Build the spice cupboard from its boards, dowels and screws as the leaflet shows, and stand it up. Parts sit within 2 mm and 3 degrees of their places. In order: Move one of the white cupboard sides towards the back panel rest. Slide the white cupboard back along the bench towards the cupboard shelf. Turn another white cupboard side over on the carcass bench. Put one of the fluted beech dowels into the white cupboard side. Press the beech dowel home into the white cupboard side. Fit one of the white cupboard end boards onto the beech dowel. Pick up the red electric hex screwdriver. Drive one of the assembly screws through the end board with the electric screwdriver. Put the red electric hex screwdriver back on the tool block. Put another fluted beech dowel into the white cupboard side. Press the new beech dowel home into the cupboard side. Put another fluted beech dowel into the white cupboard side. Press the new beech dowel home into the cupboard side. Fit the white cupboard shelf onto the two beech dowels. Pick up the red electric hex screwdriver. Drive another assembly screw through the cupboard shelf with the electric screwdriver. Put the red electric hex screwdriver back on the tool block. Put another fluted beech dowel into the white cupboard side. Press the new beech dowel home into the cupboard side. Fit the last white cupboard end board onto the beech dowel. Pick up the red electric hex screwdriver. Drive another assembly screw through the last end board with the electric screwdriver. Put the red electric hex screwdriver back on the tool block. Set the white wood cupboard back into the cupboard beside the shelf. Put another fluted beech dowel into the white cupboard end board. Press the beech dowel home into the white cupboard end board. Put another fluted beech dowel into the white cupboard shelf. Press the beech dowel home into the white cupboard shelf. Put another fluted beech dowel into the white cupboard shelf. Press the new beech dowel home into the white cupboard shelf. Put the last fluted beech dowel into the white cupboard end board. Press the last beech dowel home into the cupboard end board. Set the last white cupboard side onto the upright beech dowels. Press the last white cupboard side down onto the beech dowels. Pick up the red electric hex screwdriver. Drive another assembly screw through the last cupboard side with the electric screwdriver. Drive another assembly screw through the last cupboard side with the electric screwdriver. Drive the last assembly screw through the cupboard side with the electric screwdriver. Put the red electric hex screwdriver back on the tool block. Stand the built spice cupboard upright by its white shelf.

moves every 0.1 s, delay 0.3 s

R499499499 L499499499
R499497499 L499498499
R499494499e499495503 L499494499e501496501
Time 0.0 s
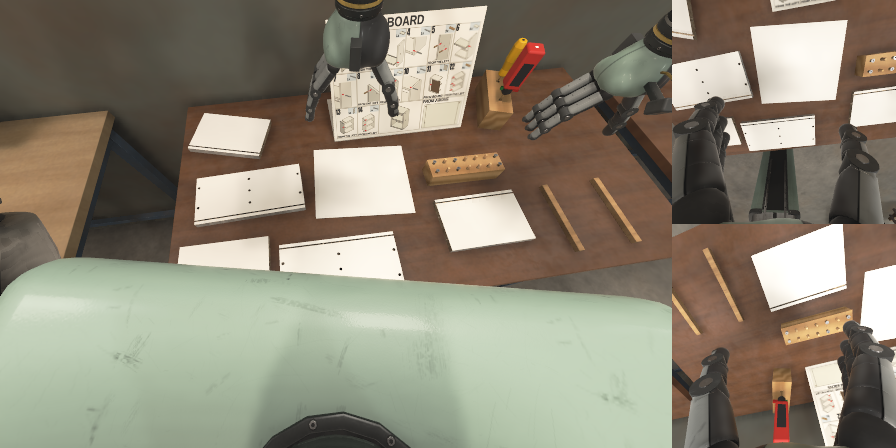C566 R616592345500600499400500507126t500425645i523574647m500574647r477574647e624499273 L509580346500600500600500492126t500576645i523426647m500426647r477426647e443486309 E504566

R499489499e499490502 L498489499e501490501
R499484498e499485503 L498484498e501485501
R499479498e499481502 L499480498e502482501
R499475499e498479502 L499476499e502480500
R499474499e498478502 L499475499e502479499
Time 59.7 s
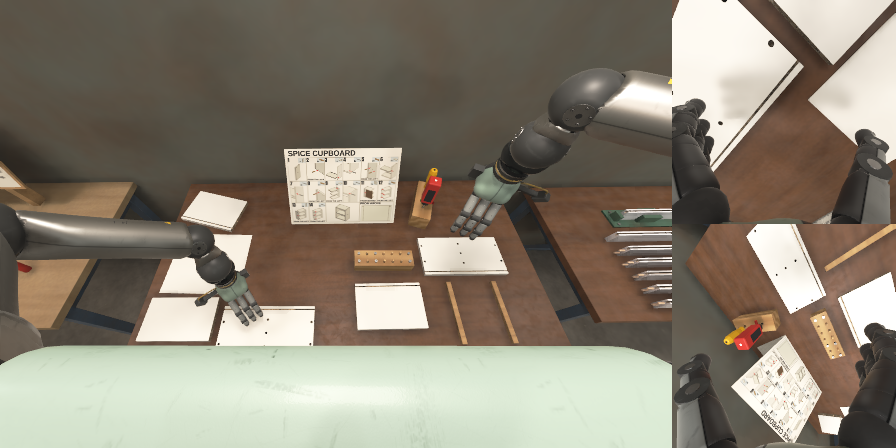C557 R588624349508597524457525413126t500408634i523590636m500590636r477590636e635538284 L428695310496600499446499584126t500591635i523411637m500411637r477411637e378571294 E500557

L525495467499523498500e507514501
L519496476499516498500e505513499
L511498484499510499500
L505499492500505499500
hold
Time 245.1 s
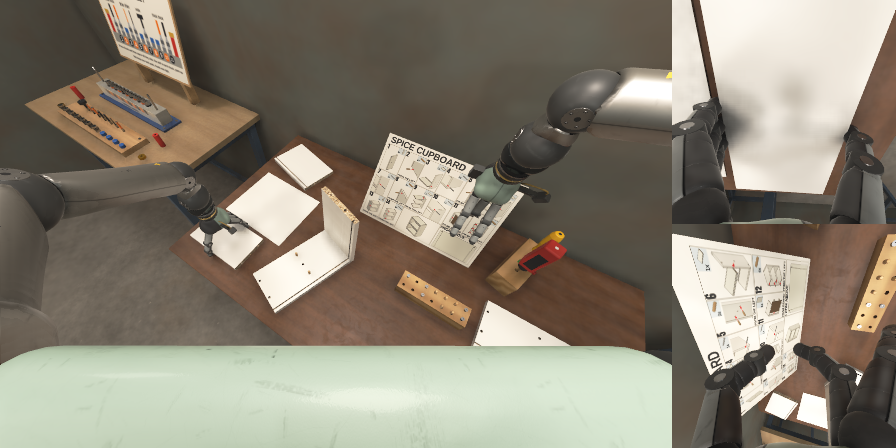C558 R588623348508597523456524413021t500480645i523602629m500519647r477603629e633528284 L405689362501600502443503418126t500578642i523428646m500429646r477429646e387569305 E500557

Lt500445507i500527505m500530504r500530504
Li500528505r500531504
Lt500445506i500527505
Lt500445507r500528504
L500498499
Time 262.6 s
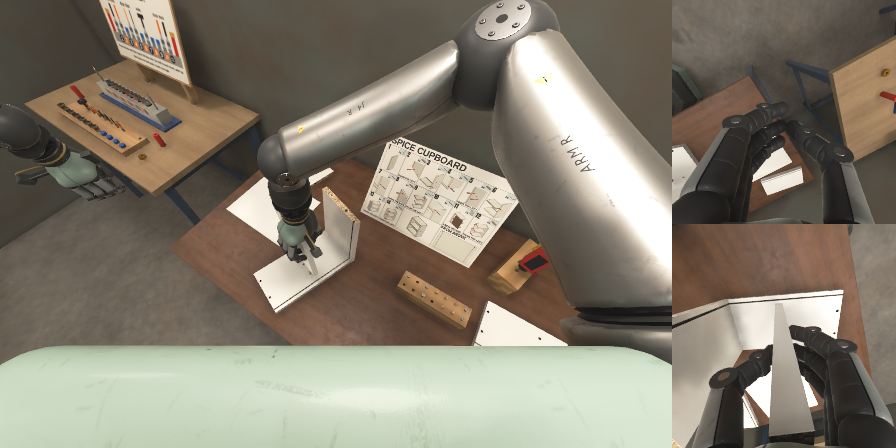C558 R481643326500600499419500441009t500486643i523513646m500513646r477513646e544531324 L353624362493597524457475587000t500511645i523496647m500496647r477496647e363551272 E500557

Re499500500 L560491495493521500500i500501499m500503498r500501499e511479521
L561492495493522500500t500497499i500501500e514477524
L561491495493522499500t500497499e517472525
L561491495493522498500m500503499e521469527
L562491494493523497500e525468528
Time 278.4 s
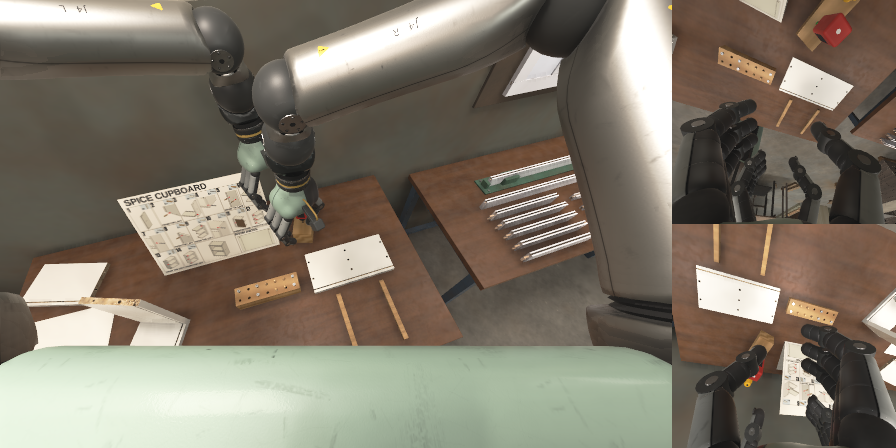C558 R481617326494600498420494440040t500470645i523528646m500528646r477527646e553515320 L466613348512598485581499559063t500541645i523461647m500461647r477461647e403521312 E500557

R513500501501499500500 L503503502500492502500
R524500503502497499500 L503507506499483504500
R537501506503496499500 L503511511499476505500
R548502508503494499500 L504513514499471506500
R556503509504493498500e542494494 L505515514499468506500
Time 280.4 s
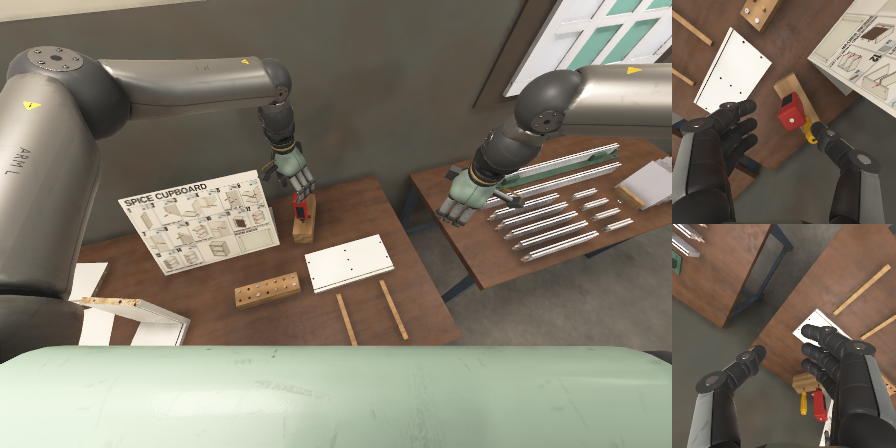C558 R577624345505598521452520415040t500470645i523528646m500528646r477527646e625524291 L471640375503600496417505556063t500541645i523461647m500461647r477461647e422542324 E500557

R508499501 L500511510502477502500
L499507506502484501500
R499499498500500500500 L499502502501492500500
R498499498 L499500499
hold
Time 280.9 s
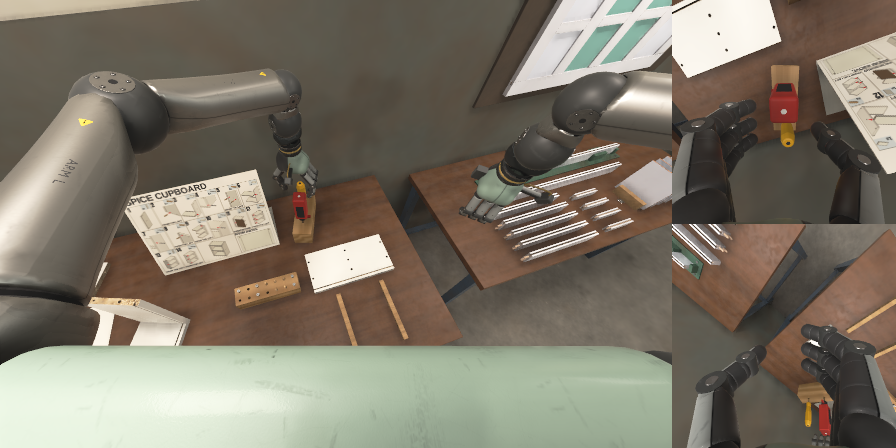C558 R589624348508597524457525413040t500470645i523528646m500528646r477527646e633530282 L472647383500600499400500507063t500541645i523461647m500461647r477461647e430549326 E500557

hold
hold
hold
R498498499 L497499499
R497498499 L496499498
hold
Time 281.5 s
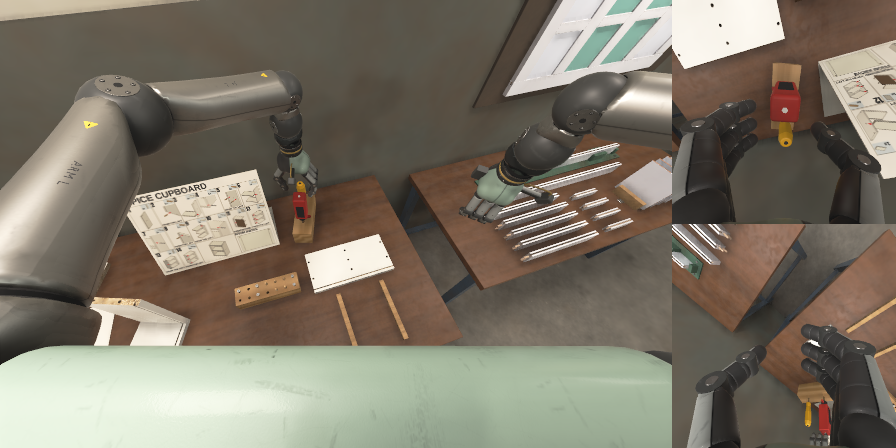C558 R589624348507597524457525413040t500470645i523528646m500528646r477527646e634530282 L472647383500600500400500503063t500541645i523461647m500461647r477461647e431550326 E500557

hold
hold
L500507499500499500500
L500516499500498501500
L499525498
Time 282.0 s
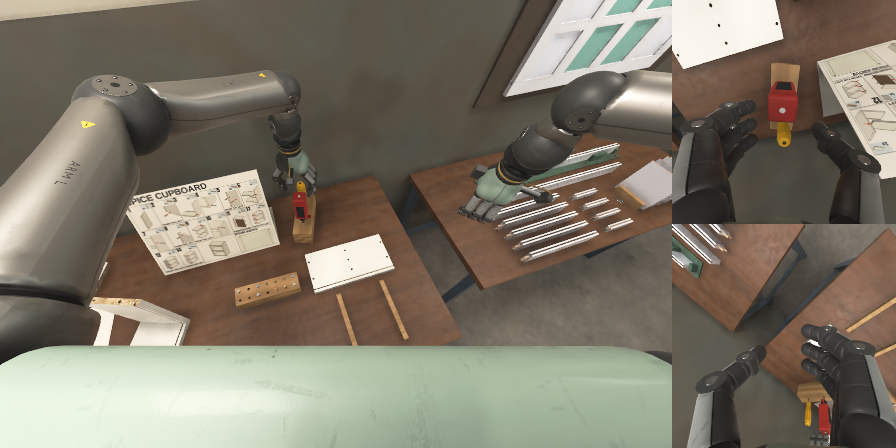C558 R589624348508597524457525413040t500470645i523528646m500528646r477527646e634530283 L471647383500600500400500503063t500541645i523461647m500461647r477461647e430550326 E500557

L499530498501499500500
L499532498
L499533498
L499532498
L499530498
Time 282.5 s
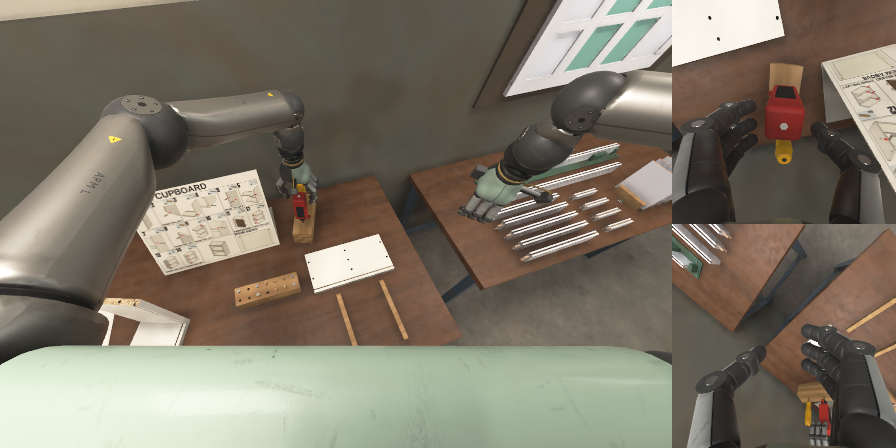C558 R589624348507597524457525413040t500470645i523528646m500528646r477527646e633530283 L471659383499600500400499500063t500541645i523461647m500461647r477461647e433556326 E500557

L499524499
L499516498
L499507498
L499501498
hold
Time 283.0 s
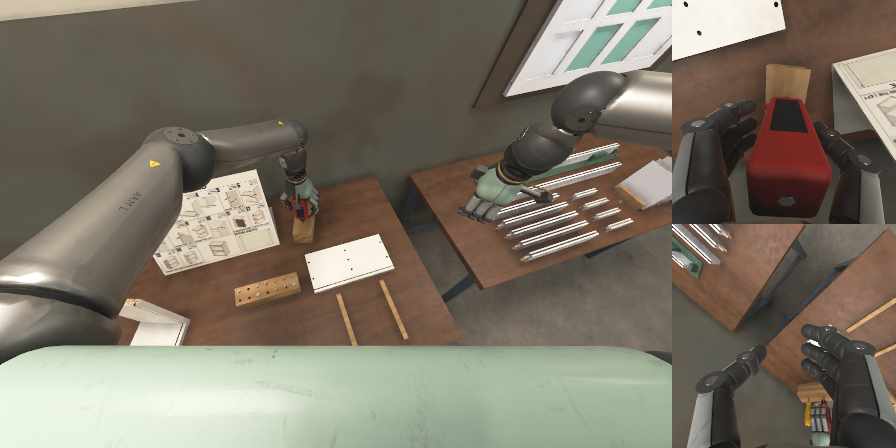C558 R589624348507597524457525413040t500470645i523528646m500528646r477527646e633530282 L472675383499600500400499500063t500541645i523461647m500461647r477461647e439568325 E500557

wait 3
Lt500496500i500503500m500504500r500504500
Lt500495500i500505500m500505500r500505500
Lt500495500m500505500r500505500
Lt500495500i500505500m500505500r500505500
Lt500495500i500505500m500505500r500505500
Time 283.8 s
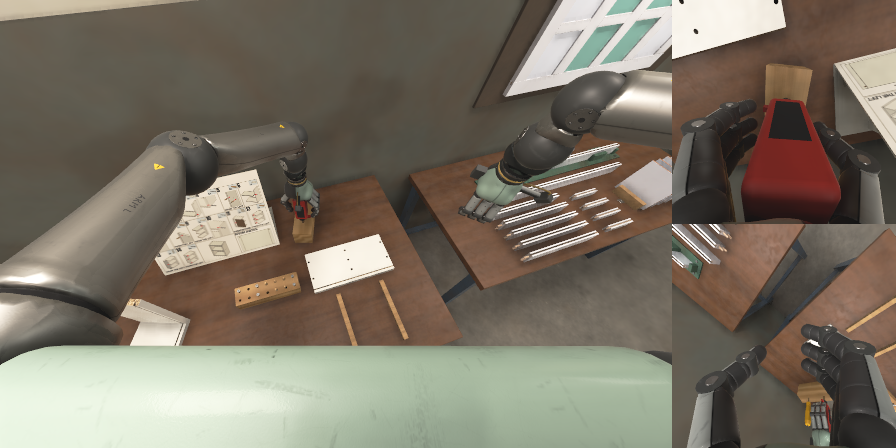C558 R589624348507597524457525413040t500470645i523528646m500528646r477527646e633530283 L472676383499600500400499500060t500540645i523462647m500462647r477462647e440569325 E500557

Lt500495500i500505500m500505500r500505500
Lt500495500i500505500m500505500r500505500
Lt500494500i500505500m500505500r500505500
Lt500494500i500505500m500506500r500506500
Lt500499500i500505500m500506500r500506500
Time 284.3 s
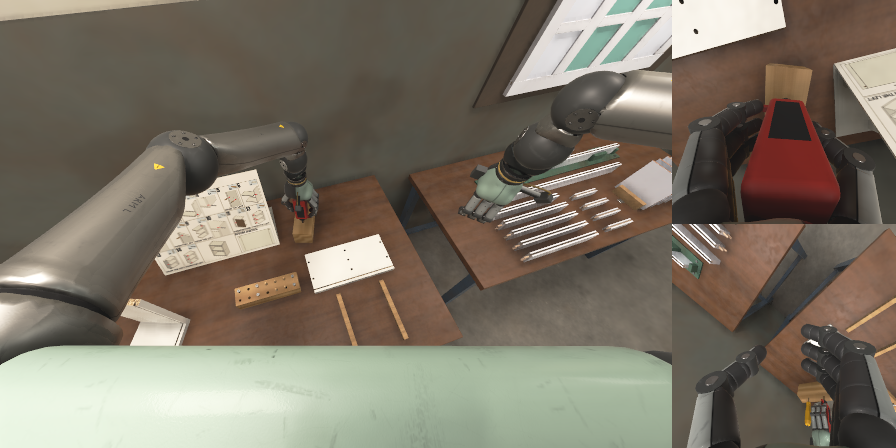C558 R589624348507597524457525413040t500470645i523528646m500528646r477527646e633530283 L472676383499600500400499500046t500533645i523469647m500469647r477469647e440569325 E500557

Li500505500m500501500r500506500
Li500500499r500506500
Li500499500r500506500
Lr500506500
Lr500506500
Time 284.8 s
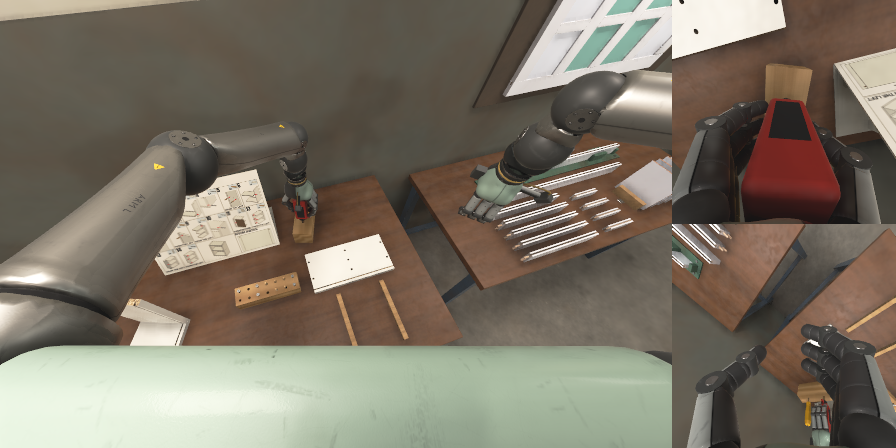C558 R589624348507597524457525413040t500470645i523528646m500528646r477527646e633530283 L472676383499600500400499500040t500531646i523474647m500473647r477478647e440569325 E500557

Lr500506500
Lr500506500
Lr500506500
Lr500506500
Lr500506500
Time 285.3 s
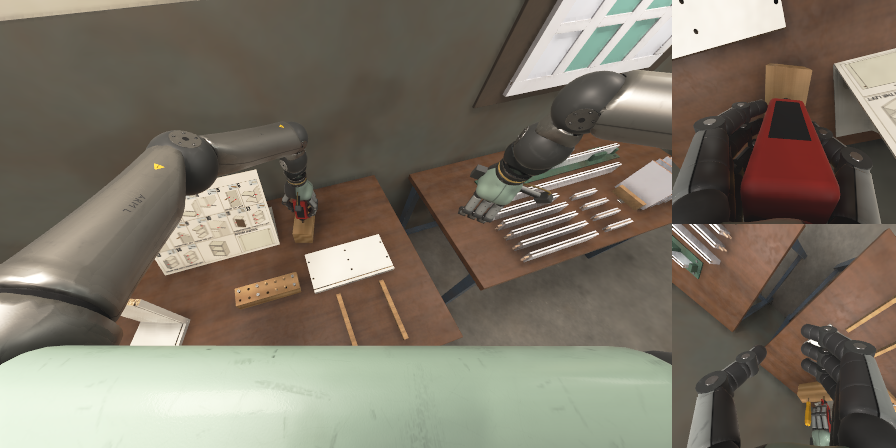C558 R589624348507597524457525413040t500470645i523528646m500528646r477527646e633530283 L472676383499600500400499500041t500531645i523473647m500473647r477487647e440569325 E500557

Lr500506500
Lt500483495i500509498m500509497r500507496
Lt500467487i500517495m500518495r500514492
Lt500457477i500524491m500525491r500518488
Lt500460479i500523492r500514492
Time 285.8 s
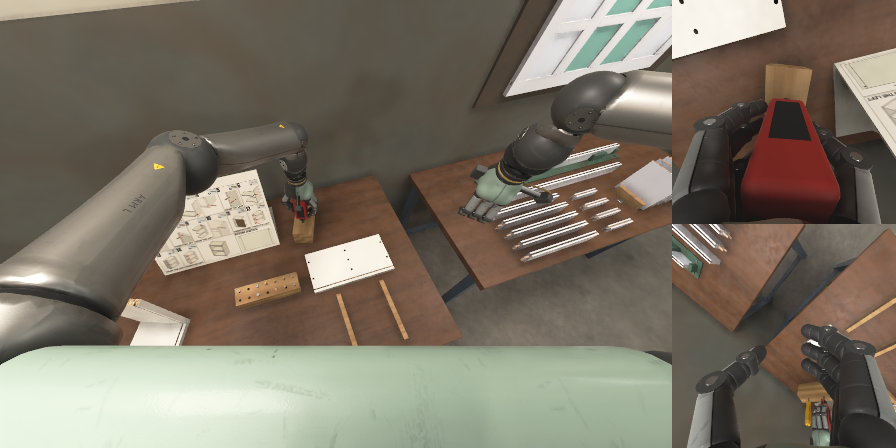C558 R589624348507597524457525413040t500470645i523528646m500528646r477527646e633530283 L472676383499600500400499500040t500531645i523473647m500473647r477494647e440569325 E500557

Lt500461479i500526491m500528490
Lm500529490r500502500
hold
hold
hold
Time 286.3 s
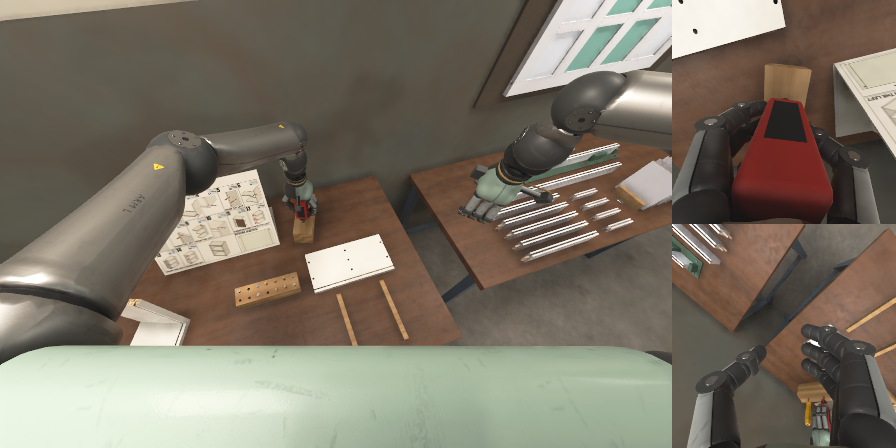C558 R589624348507597524457525413040t500470645i523528646m500528646r477527646e633530282 L472676383499600500400499500035t500525644i523474646m500473647r477512637e440569325 E500557

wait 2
L499490498
L499480498
L499473499
L499470498e495481504
L498471498e496480503
L497472497
L495470493499501500500
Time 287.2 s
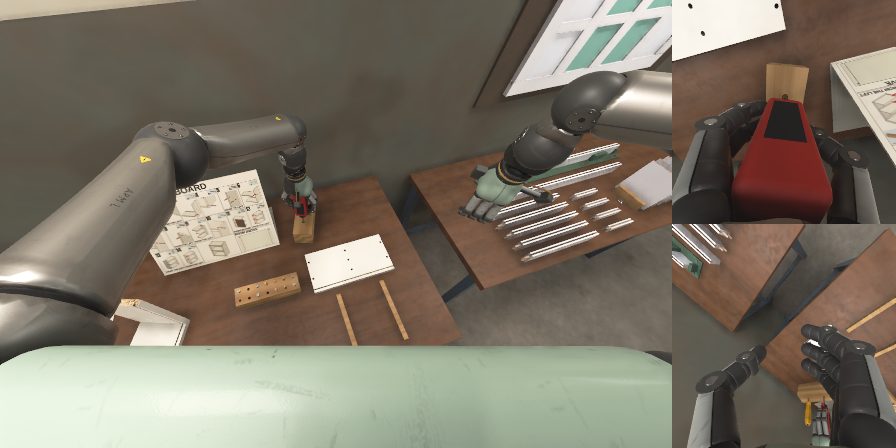C558 R589624348507597524457525413040t500470645i523528646m500528646r477527646e633530282 L472670383499600501400499501035t500525644i523474647m500472647r477512637e437565325 E500557

L489469486499503500500
L478481471500506499500
L467496456500508499500
L463503450499510499500
R498498498 L463504449499510499500
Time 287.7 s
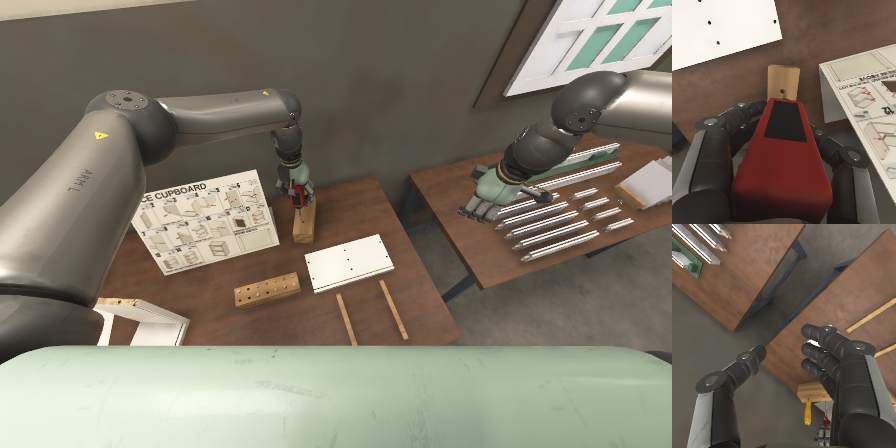C558 R589624348507597524457524413040t500470645i523528646m500528646r477527646e633530282 L469654380499600500400499503035t500525644i523474647m500472647r477512637e428553326 E500557

L464504450499510499500e454495478
L465503450499510499500
L466502451499510499500t500463481
L464503450499510499500
L463503450499510499500
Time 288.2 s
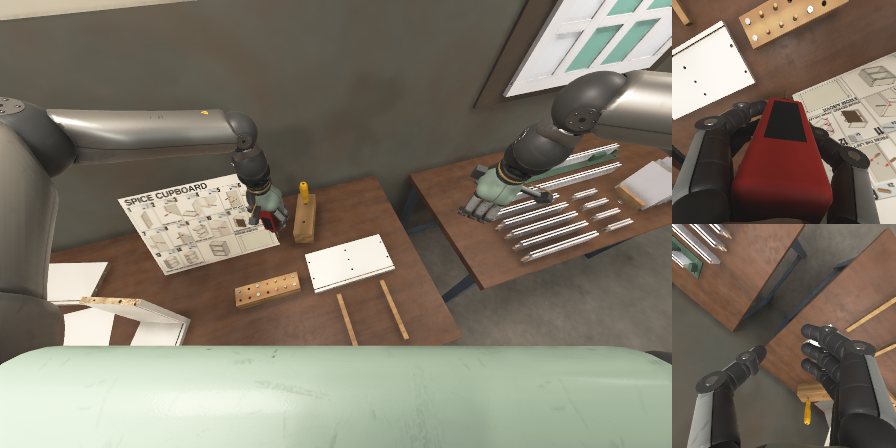C558 R589624348508597524457525413040t500470645i523528646m500528646r477527646e634530283 L451656355500600501402500520035t500525644i523474647m500473647r477512637e398551315 E500557

L465503451499510500500
L469503456499509500500
L474502463499508499500
L482501474499506500500
L488500483499503500500e492497487
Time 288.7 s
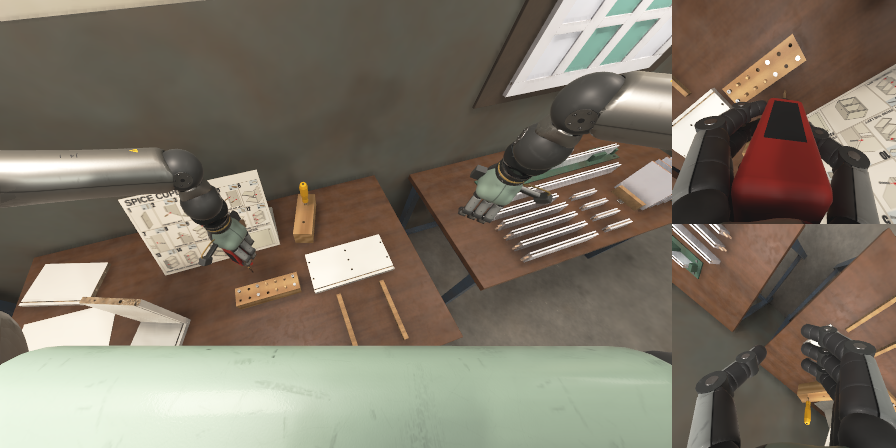C558 R589624348507597524457525413040t500470645i523528646m500528646r477527646e634530283 L432658329502600500408501539035t500525644i523474647m500473647r477512637e375551295 E500557

L495499491
L499499497500501500500
hold
hold
hold
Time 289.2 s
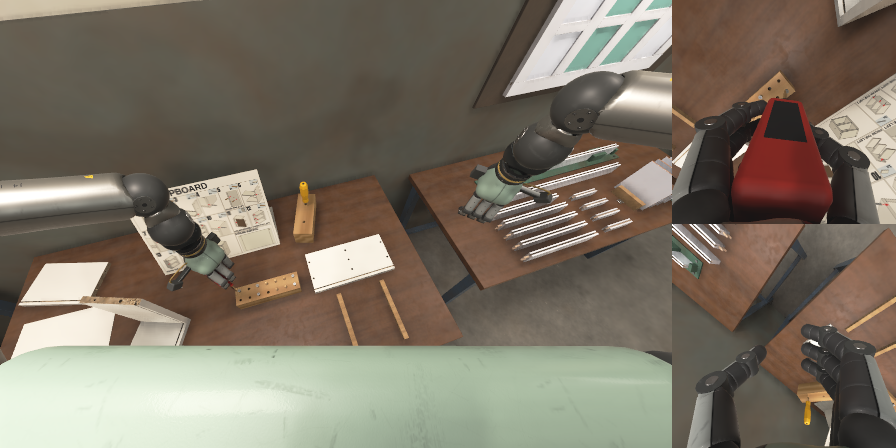C557 R589624348508597524457525413040t500470645i523528646m500528646r477527646e634530283 L423659317502600499412503547035t500525644i523474647m500473647r477512637e367551283 E500557

hold
L501498499
hold
L501498499
hold
hold
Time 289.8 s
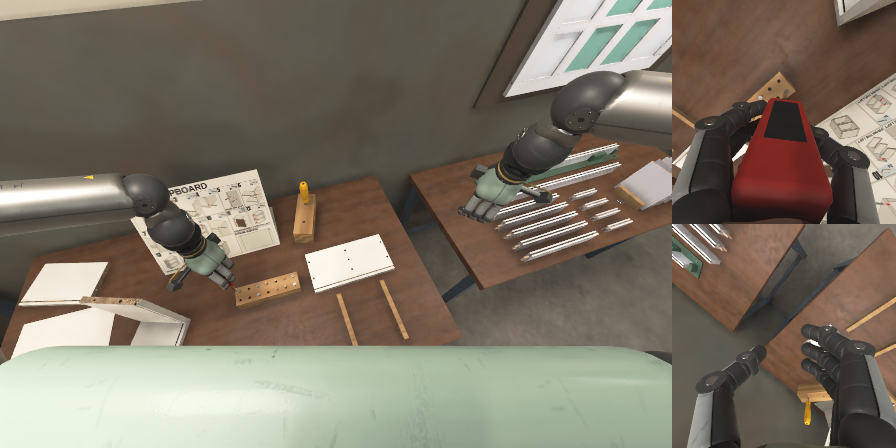C557 R589624348508597524457525413040t500470645i523528646m500528646r477527646e634530283 L423659317502600499412502547035t500525644i523474647m500473647r477512637e367551283 E500557

L500501501
L500503503
L500504504
L500504504
L500504502
L500504499i500527490m500530489
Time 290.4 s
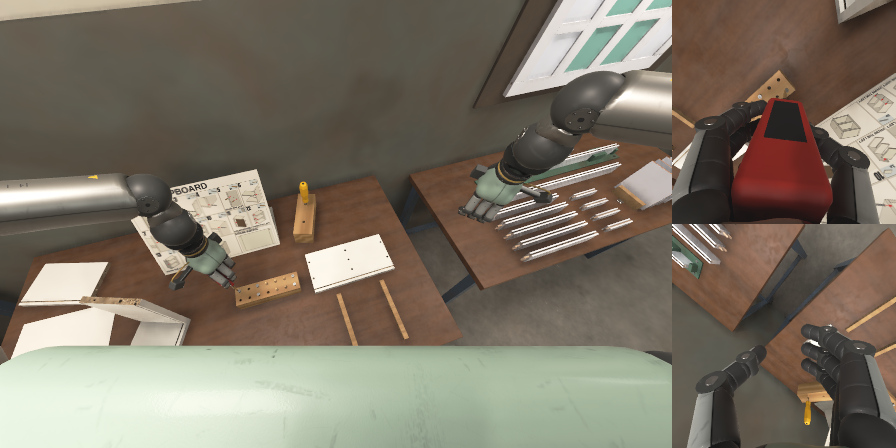C557 R589624348508597524457525413040t500470645i523528646m500528646r477527646e634530283 L423660318502600499412502547035t500525644i523474647m500473647r477512637e367551284 E500557

L500503498
L500503499
L500503499
L500504499
L500504499
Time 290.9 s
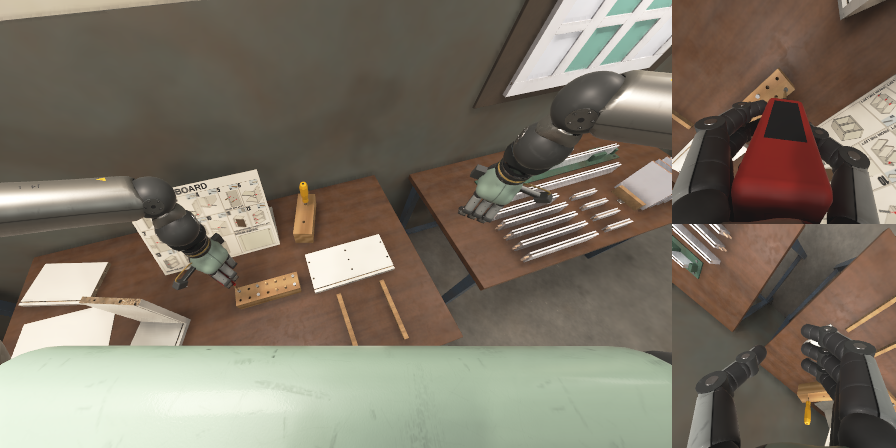C558 R589624348508597524457525413040t500470645i523528646m500528646r477527646e634530283 L423663319502600499412503547035t500525644i523474646m500473647r477512637e368553285 E500557

L500505498
hold
hold
L498499498
L498493498
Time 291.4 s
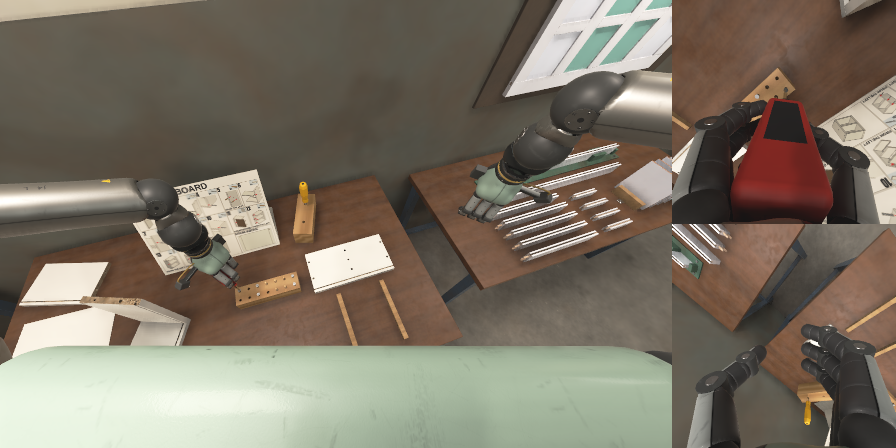C557 R589624348507597524457525413040t500470645i523528646m500528646r477527646e633530284 L423665320502600499412502547035t500525644i523474646m500473647r477512637e368554287 E500557

L499487499
L500482499
L501482498
L501483498
L501482499
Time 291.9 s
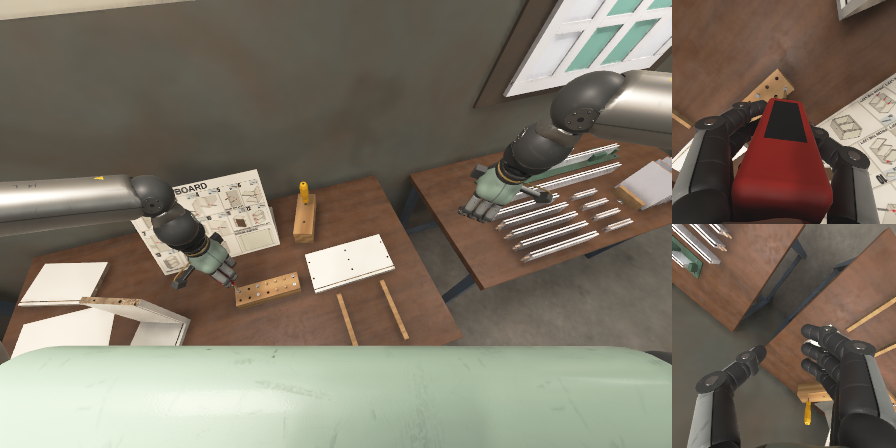C558 R589624348508597524457525413040t500470645i523528646m500528646r477527646e634530283 L423661319502600499412502547035t500525644i523474646m500473647r477512637e368553285 E500557

L500480500
L500481500
L500484499
L500490498
hold
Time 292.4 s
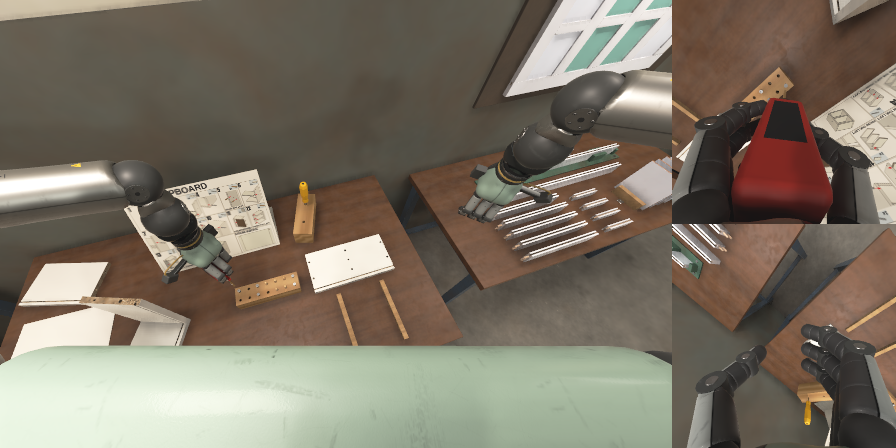C558 R589624348508597524457525413040t500470645i523528646m500528646r477527646e634530283 L423652319502600499412502547035t500525644i523474646m500473647r477512637e366549283 E500557

hold
hold
L500506499e504498506
L500514499e505502508
L500518499
L500519498
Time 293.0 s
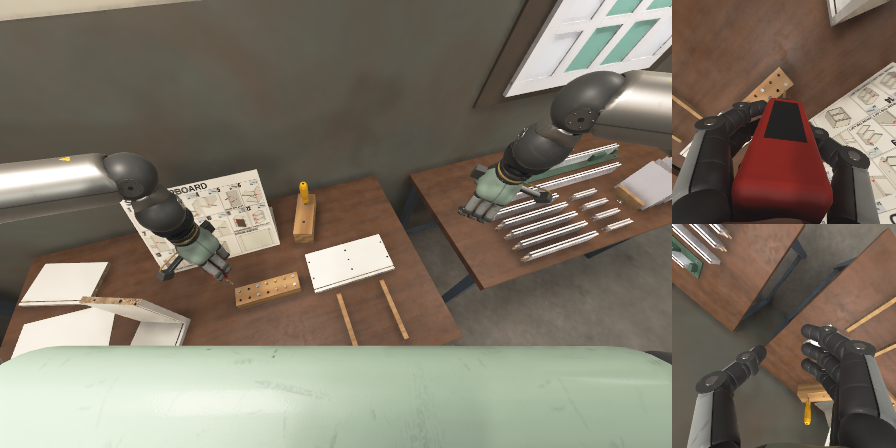C558 R589624348508597524457525413040t500470645i523528646m500528646r477527646e634530283 L423649319502600499412502547035t500525644i523474646m500473647r477512637e366548282 E500557

L500516499
L500512499
L500506499t500464482
hold
hold
